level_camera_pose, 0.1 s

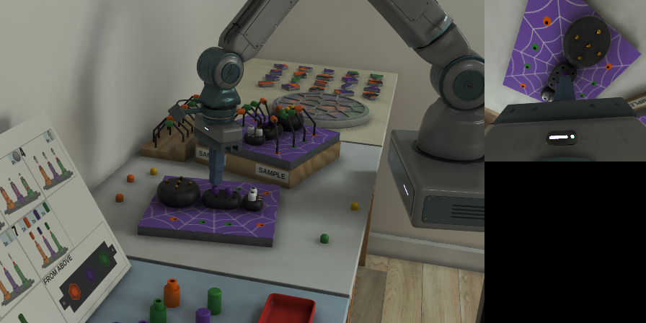R -27 542 1290, 0 100 0, -52 0 85, 0. Base. Camera 1419, 2 36 93, 100 -5 0
R493635572500600500448500585000 B500500500

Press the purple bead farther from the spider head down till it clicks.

R493636572500600500448500585000
